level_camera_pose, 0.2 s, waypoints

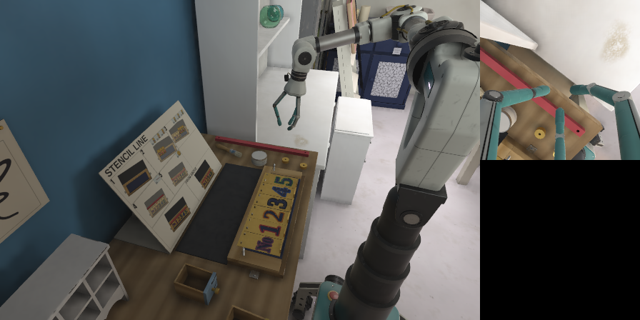R 185 629 1075, -13 99 2, 97 13 -19, 38, tips 0 -26 200, 22 12 200, -22 12 199. Base. Camera 716, -1 60 80, 100 2 0
R546657519487599502597513481038t500500500i500500500m500500500 B500500500

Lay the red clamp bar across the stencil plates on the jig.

R538658509488599496593513536037
